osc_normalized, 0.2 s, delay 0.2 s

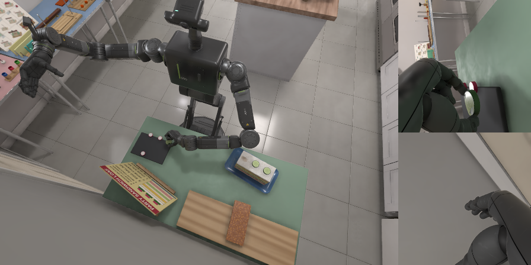R 479 -381 1473, 43 88 -17, 90 -43 5, 96, tips 15 -12 123, 21 106 124, 4 106 125, -13 107 122, -28 104 102. L 352 -55 910, 42 -57 -71, 80 59 0, 20, tips 15 -23 124, 15 -72 125, 7 -43 72, -9 -40 64, -21 -40 58. Base. Camera 683 306 1993, -38 -17 -91, -37 93 -2

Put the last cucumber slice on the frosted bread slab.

[-0.002, 0.003, 0.002, 0.000, 0.000, 0.000, -1.00, 0.000, 0.000, 0.000, 0.000, 0.000, 0.000, 0.000, 0.000, 0.000, 0.000, 0.000, 0.000, 0.000, 0.000, 0.000, -0.026, 0.250, 0.146, 0.002, -0.004, 0.123, 0.64, 0.000, 0.000, 0.000, 0.000, 0.000, 0.000, 0.000, 0.000, 0.000, 0.000, 0.000, 0.000, 0.000, 0.000, 0.000, 0.000, 0.000, 0.000]
